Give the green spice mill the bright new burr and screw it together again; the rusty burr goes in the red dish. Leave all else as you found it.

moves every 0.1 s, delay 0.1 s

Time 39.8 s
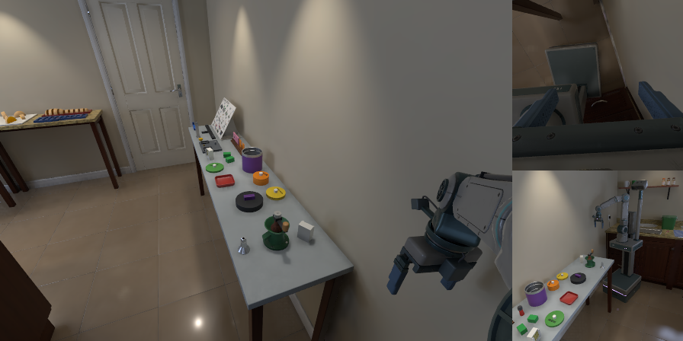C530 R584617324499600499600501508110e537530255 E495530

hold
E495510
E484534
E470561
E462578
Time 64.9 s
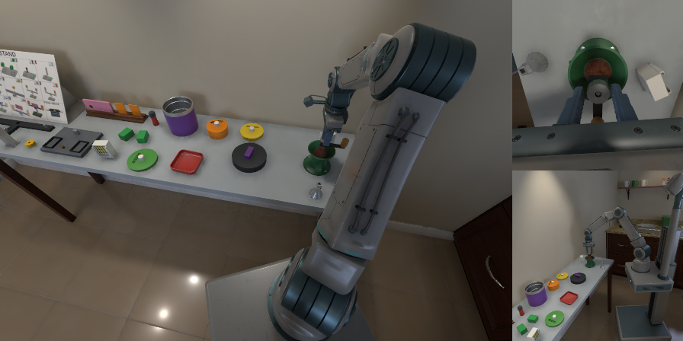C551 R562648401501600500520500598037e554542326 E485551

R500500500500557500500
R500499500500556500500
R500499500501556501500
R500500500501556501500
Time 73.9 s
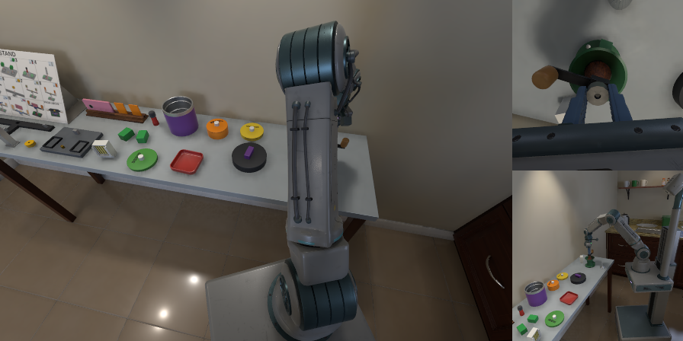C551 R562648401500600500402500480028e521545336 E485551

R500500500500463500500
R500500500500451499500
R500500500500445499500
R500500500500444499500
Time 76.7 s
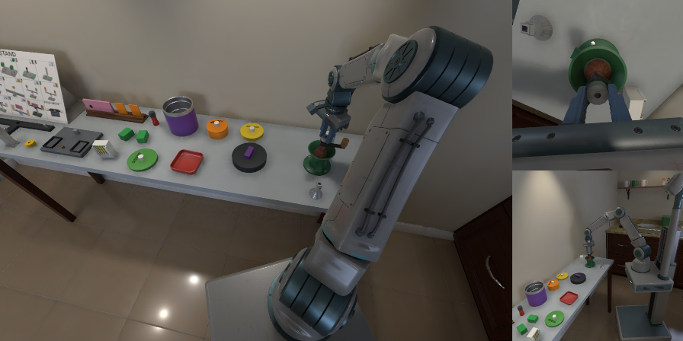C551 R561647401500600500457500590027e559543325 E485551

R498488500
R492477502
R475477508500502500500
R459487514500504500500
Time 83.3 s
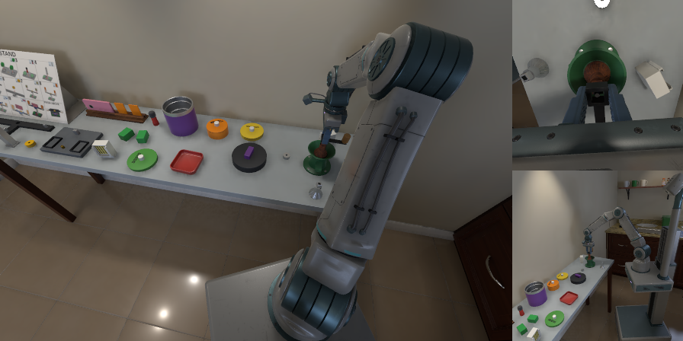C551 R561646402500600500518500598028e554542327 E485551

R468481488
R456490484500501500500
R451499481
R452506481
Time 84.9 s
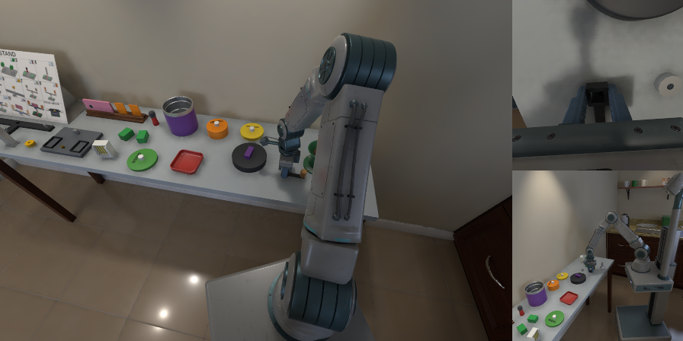C551 R527682389501600499520501598028e540550340 E485551

hold
hold
hold
hold
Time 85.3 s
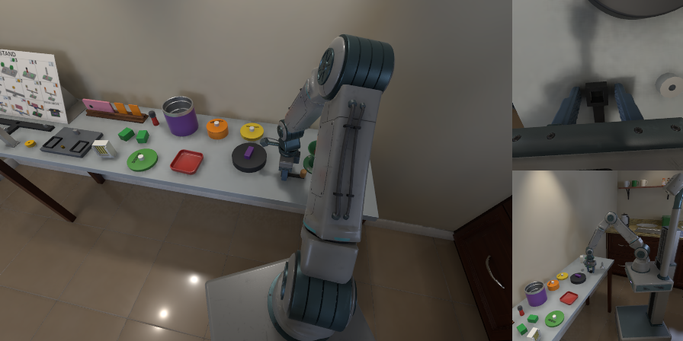C551 R527683389500600499520501598046e540550341 E485551

R500500500
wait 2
R500485500500500500488
R500468499
R500454499
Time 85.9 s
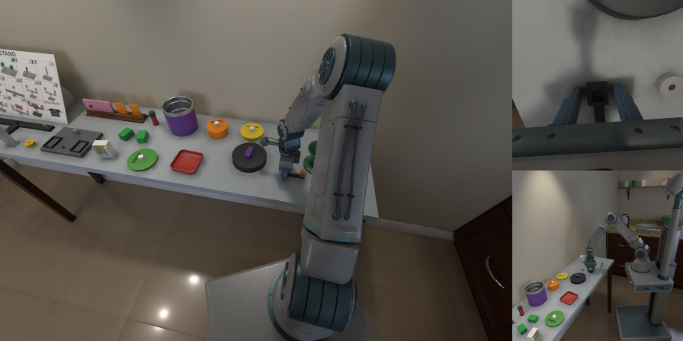C551 R527681388500600499520501598034e540549339 E485551

R500449499
R501446500
R503446501
R512449504
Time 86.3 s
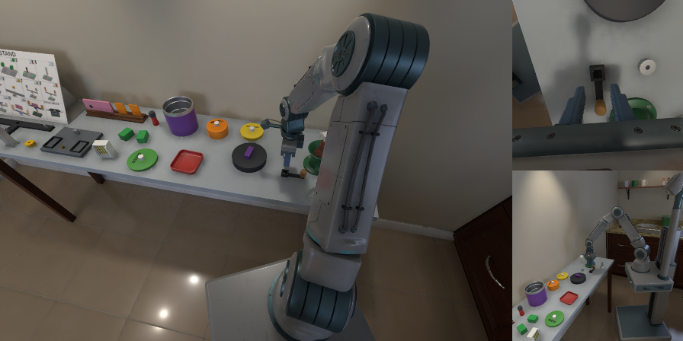C551 R527660389500600500520500598034e540539326 E485551

R524455509500499500500
R537469514
R545482517
R550494519
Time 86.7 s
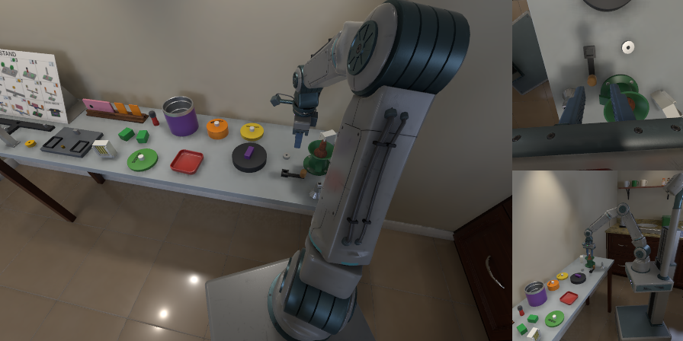C551 R537641393500600500519500598034e542534318 E485551

R550500519
R542504516500499499500e522514513
R530506512
R516505506
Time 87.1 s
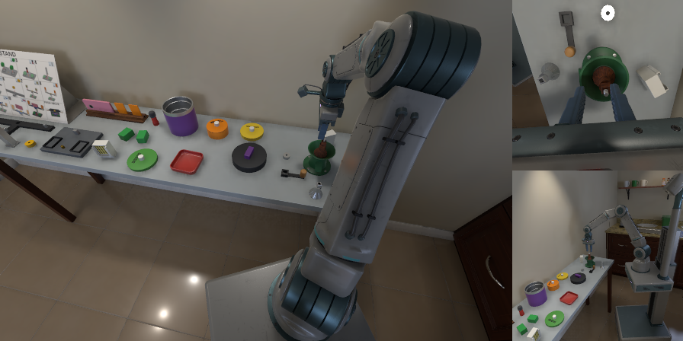C551 R557640400500600500518500598034e551539322 E485551

R505502502
hold
hold
R500510500
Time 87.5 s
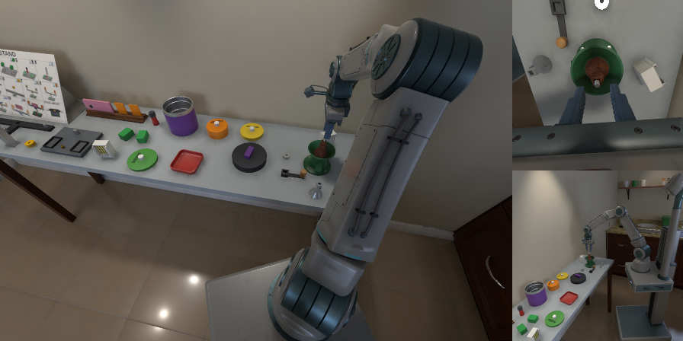C551 R561641402501600500517500598034e554540324 E485551

R500519500500500501500
R501521500
R501518500
R500515499
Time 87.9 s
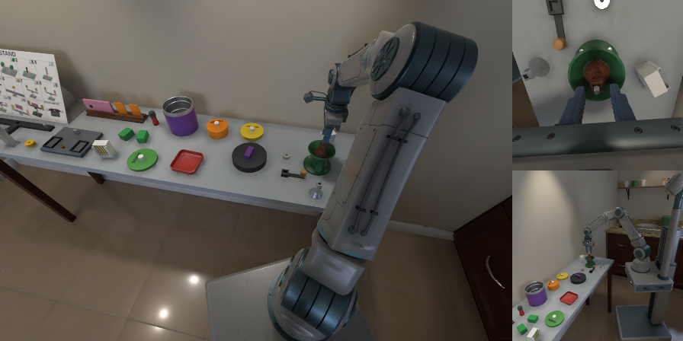C551 R561647402500600500518500598034e555542326 E485551

R499512500
R500507500
R500504500
hold
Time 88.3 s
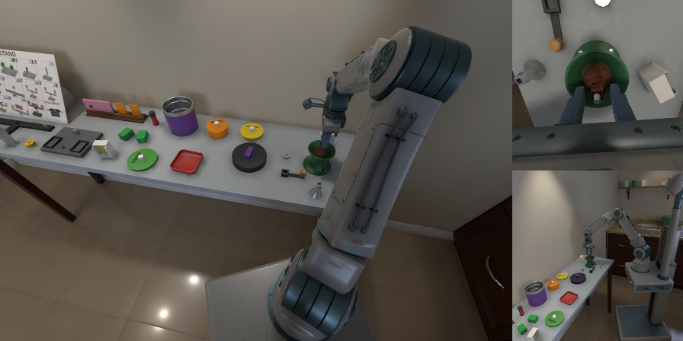C551 R561652402500600500518500598034e556544328 E485551

hold
R500500500500500500466
hold
hold
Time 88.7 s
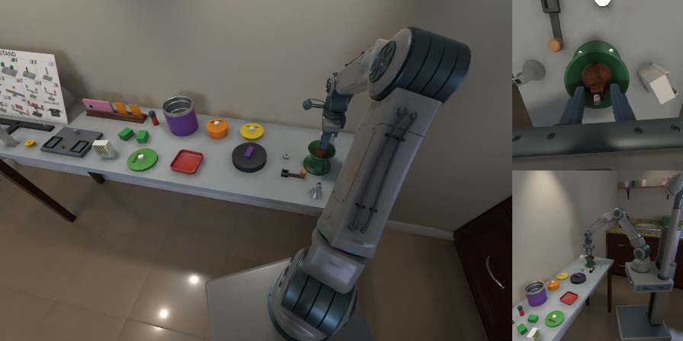C551 R561653402500600500518500598022e556544328 E485551

hold
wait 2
R500487500
R500473500
R499464500
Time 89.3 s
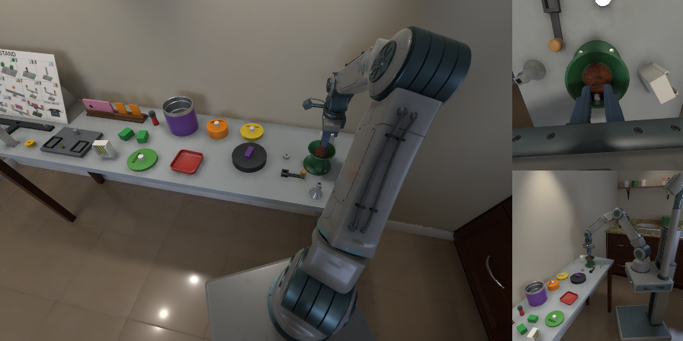C551 R561651401500600500518500598016e555544327 E485551

R499463500
R500463500
R496464500
R479473500
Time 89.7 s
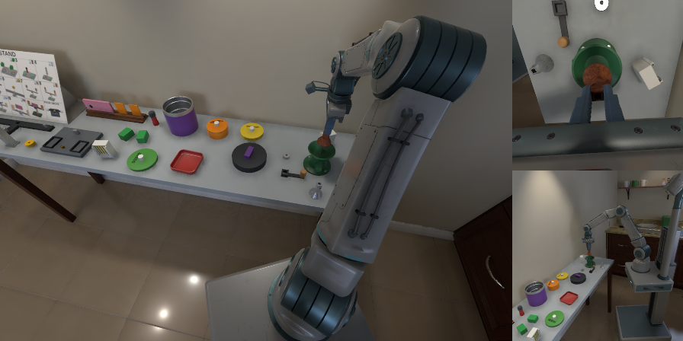C551 R561636402500600500518500598016e553539322 E485551

R460482502500499500500
R449491502
R446496502500499500500
R446499502500499500500
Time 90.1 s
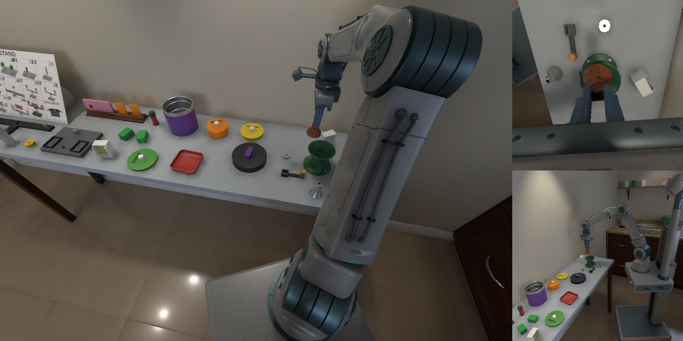C551 R547627402500600500517500599016e546536320 E485551

R445500502500498500500
R444500502
R445499502500499501500
R445499503500499501500
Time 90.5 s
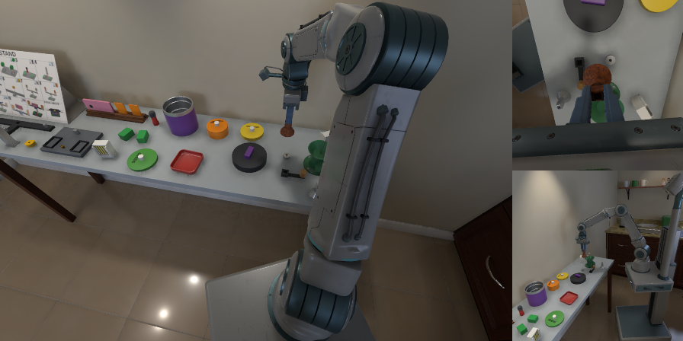C551 R523627403500600500515500599016e538535322 E485551

R445499503
R445500502500498500500
R445500502
R445499502
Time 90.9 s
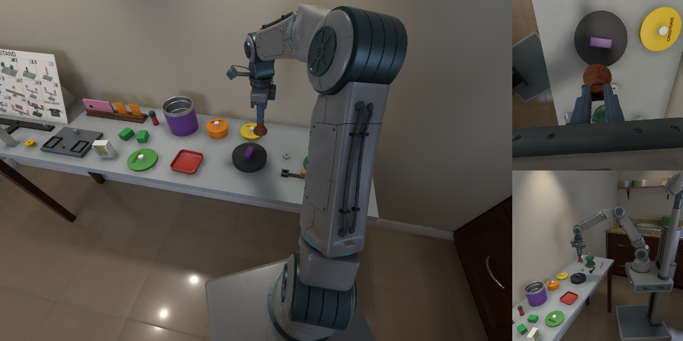C551 R500627404500600500513500599016e530538327 E485551

R445499502501499501500
R445499502501498501500
R445499502
R445499502500499500500
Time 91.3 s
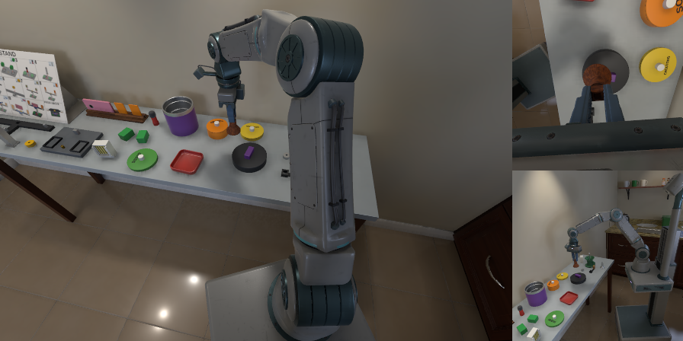C551 R476627405500600500511500599016e520542332 E485551

R445499502500499500500
R445500502500498501500
R446502502
R448508502501499500500
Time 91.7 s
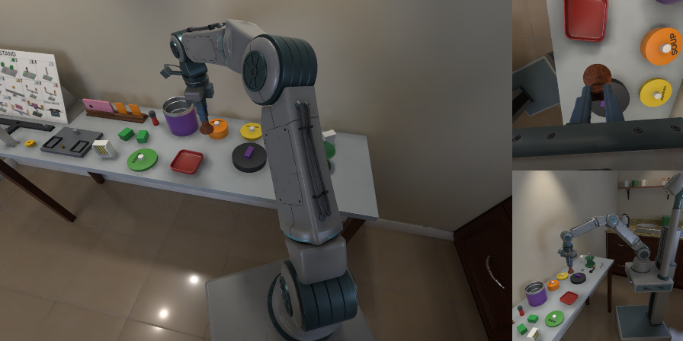C551 R452627406500600499509501600016e507550338 E485551

R451516502501498500500
R460530502
R473542502500498500500
R487550502e491524513
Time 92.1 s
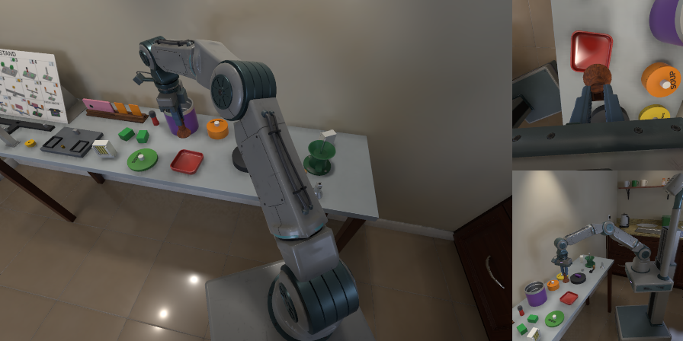C551 R432635406500600500506500600016e493562344 E485551

R495551501500499501500
R500544501500499501500
R501532500
R501517499
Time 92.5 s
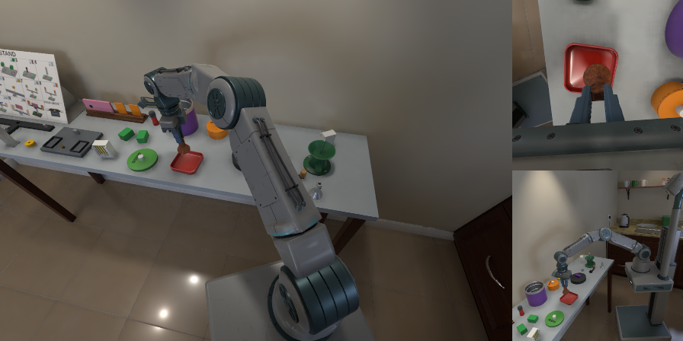C551 R428656407500600500505500600016e489571348 E485551

hold
hold
hold
R501504492
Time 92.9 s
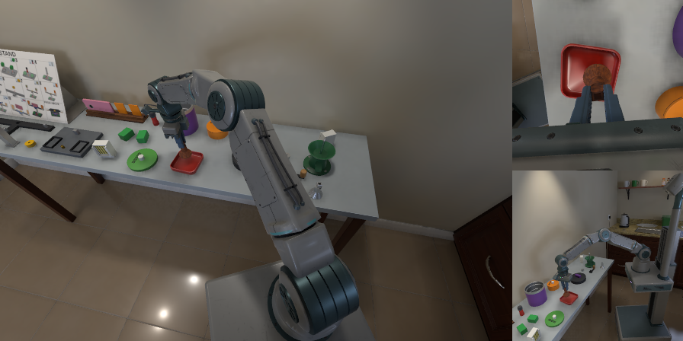C551 R428660407500600500505500600016e489572349 E485551

R503509486
R502512489
R501514496
R500514499
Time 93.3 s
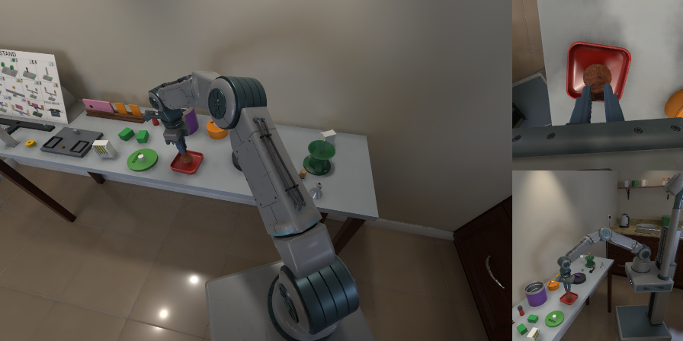C551 R429664403500600500505500600016e490570348 E485551

R500512499
R500508499
R500505500500500500520
hold
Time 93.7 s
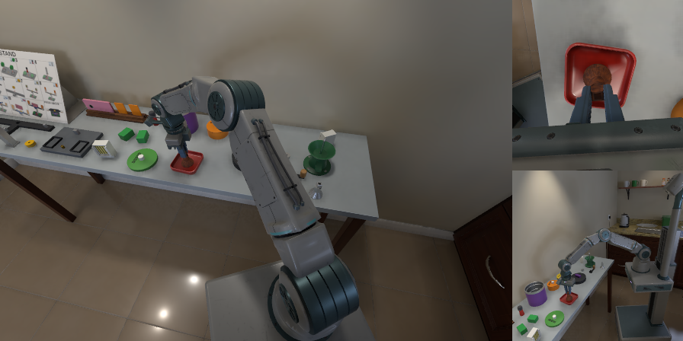C551 R429669402500600500505500600016e489573349 E485551

hold
hold
R500500500
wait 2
R501485500
R504469499
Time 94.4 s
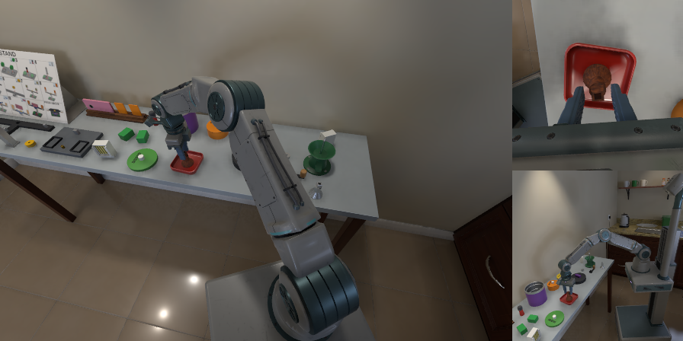C551 R429670402500600500505500600036e489573349 E485551

R516461495500499500500
R531465491
R544476488500498500500
R550488485
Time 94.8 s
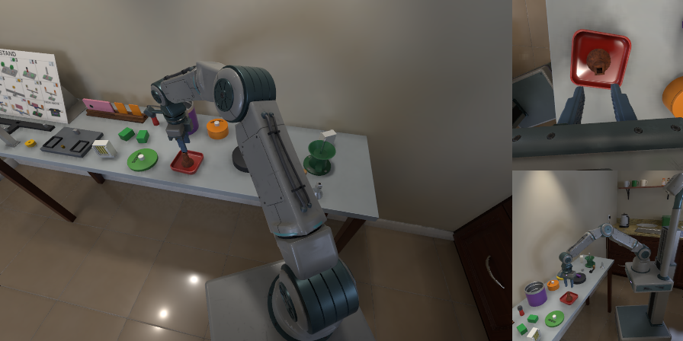C551 R435655401500600500504500600036e496562345 E485551

R553496484499498499500
R553499485
R553500485500498500500
R554501484
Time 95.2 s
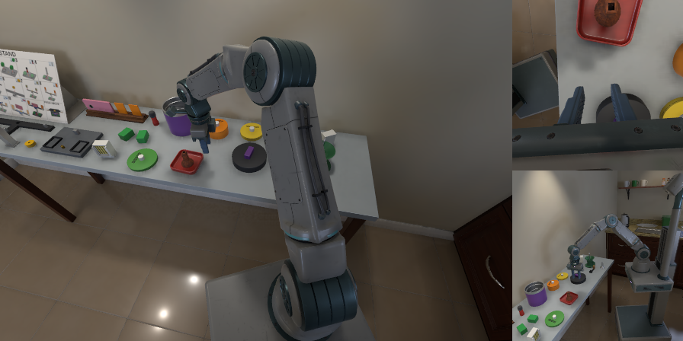C551 R457652394500600500501500600036e510549338 E485551

R554500484500499499500
R553500485499499499500
R553500485499498500500
R554501485
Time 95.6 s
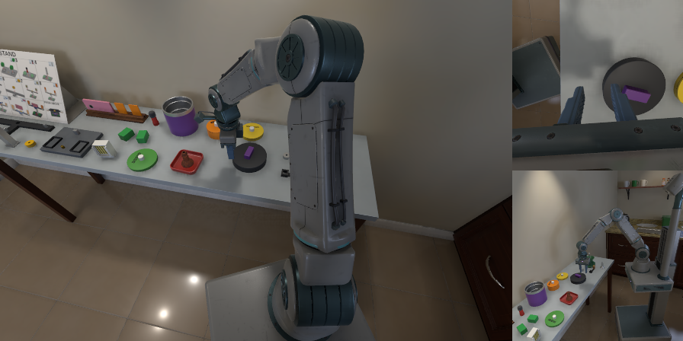C551 R480652388500600500499500600036e523540330 E485551

R553500484500498499500
R553500484
R553500485499499499500e524491481
R554500485499499500500
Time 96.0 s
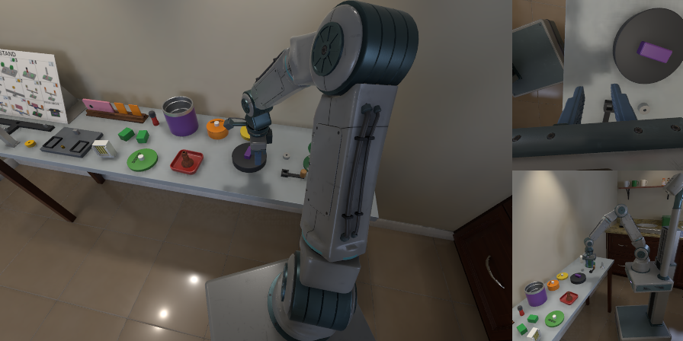C551 R503652381500600500496500600036e532534321 E485551

R554500485500498500500
R553500484
R553501484499499499500
R553501484499498499500
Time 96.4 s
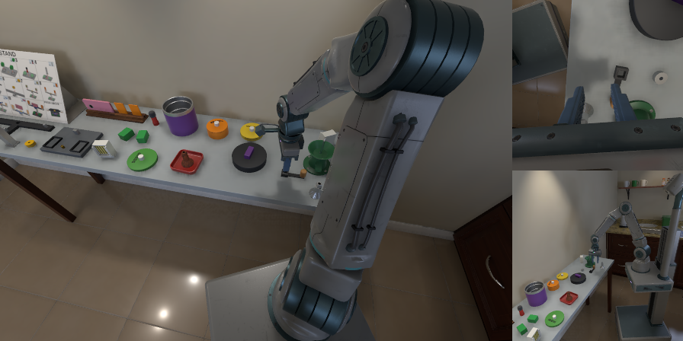C551 R526652375499600501494499600036e541531313 E485551

R553505485
R549510485500498500500
R537517490
R522520494
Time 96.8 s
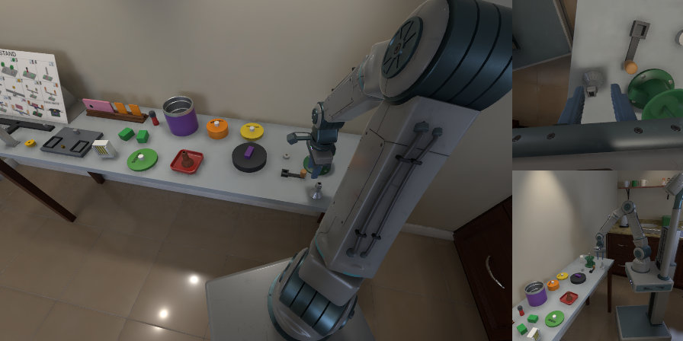C551 R548654368500600500492500600036e549530308 E485551

R509514497
R503505499
hold
hold
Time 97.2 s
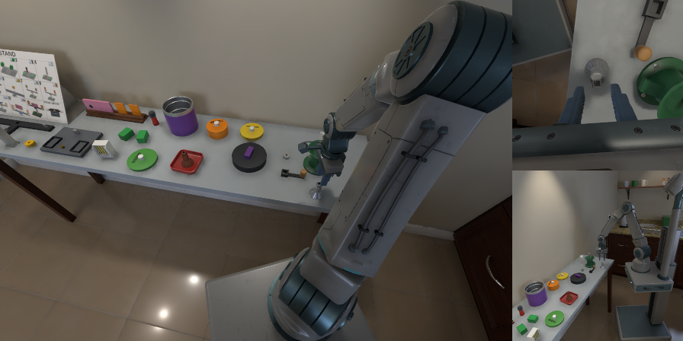C551 R554660366500600500491500600036e552533310 E485551

hold
hold
R499508500500499500500
R499516500500498500500
R499518500
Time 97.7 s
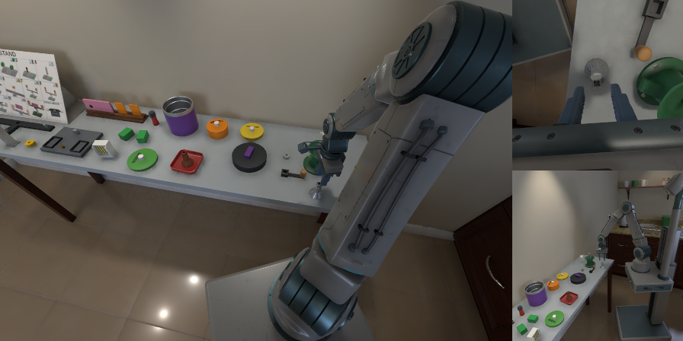C551 R554661366500600500491500600036e553533311 E485551

R499515500
R499512500
R500510500
R500507500
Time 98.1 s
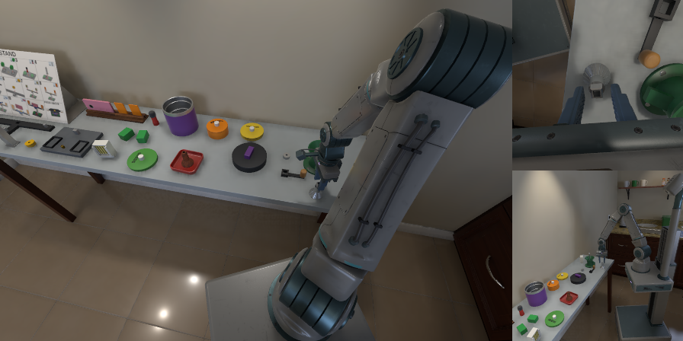C551 R554668366500600500489500599036e555536316 E485551

R500504500
hold
hold
R500500500500500499464
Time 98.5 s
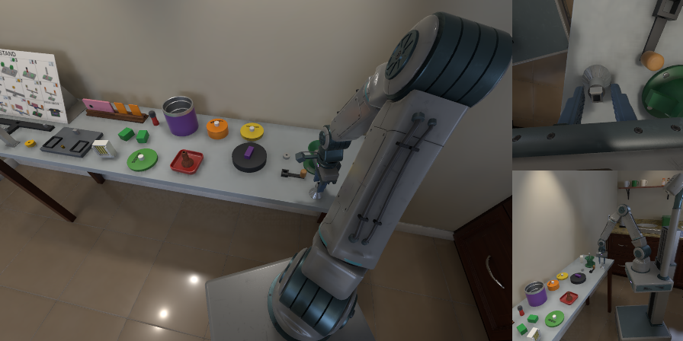C551 R554670366500600500490500599036e555537318 E485551

hold
R500500500500500500500
hold
hold
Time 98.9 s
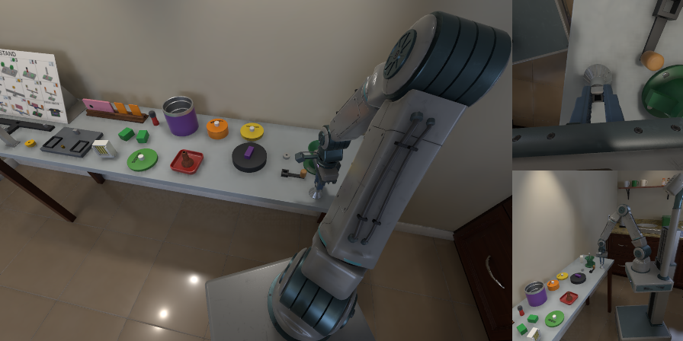C551 R554670366500600500489500599016e555537318 E485551

hold
R500486500
R500469500
R500455499500502500500
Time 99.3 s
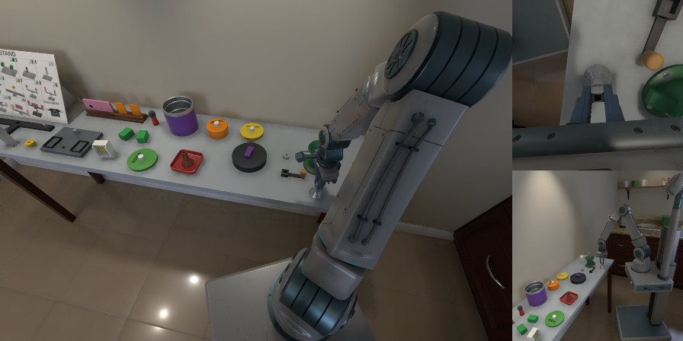C551 R554668366500600500490500599016e554536316 E485551

R499448499500505500500
R500444501500506500500
R500445504500506500500
R503450514500507500500
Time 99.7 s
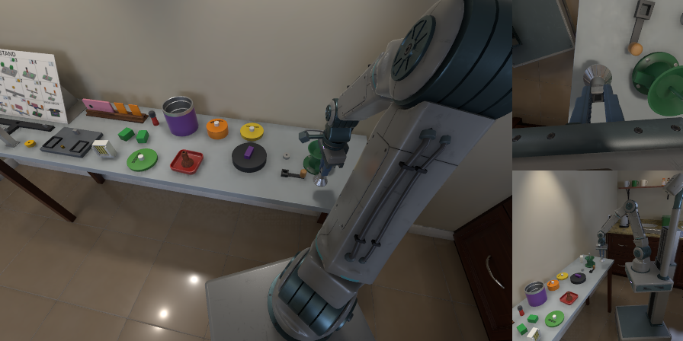C551 R554647366500600500495500600016e547528301 E485551

R506457527500508500500
R509470541500508500500
R510484549500507500500
R511495553500507500500
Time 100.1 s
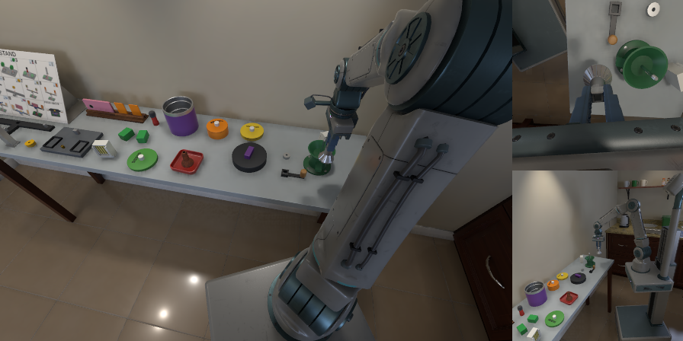C551 R556629377500600500506500600016e545527301 E485551

R511501552501507500500
R508506542501506500500
R506510529
R503507514
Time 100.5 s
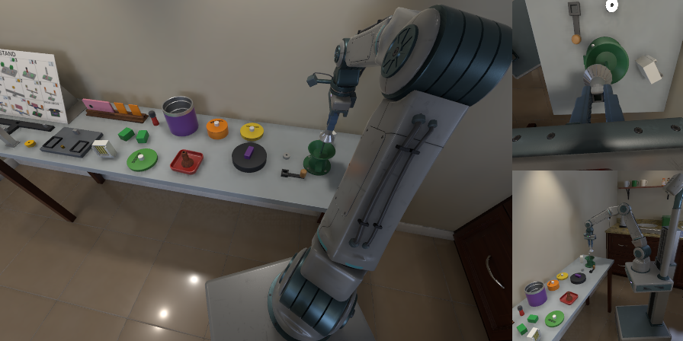C551 R560629398500600499516501599016e552536316 E485551

R501502504
hold
hold
hold
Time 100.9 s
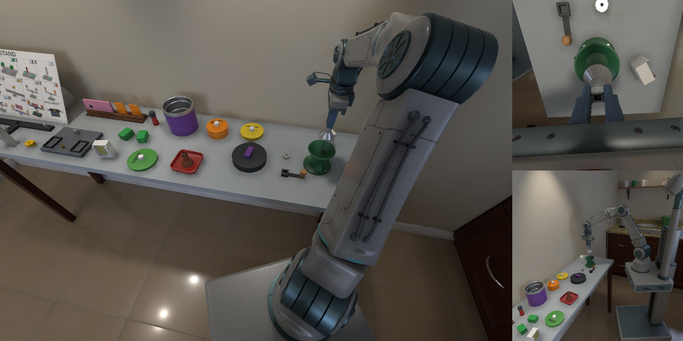C551 R561631402500600500516500599016e554538320 E485551

R500500498502501499500
R499501497503501499500
R499503498502500499500
R500505500
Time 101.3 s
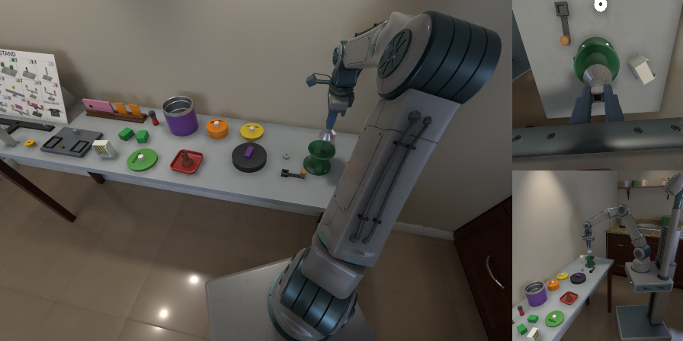C551 R561631401501600502517498598016e553537319 E485551

R500506500
R500505500
R500505499
R500505499
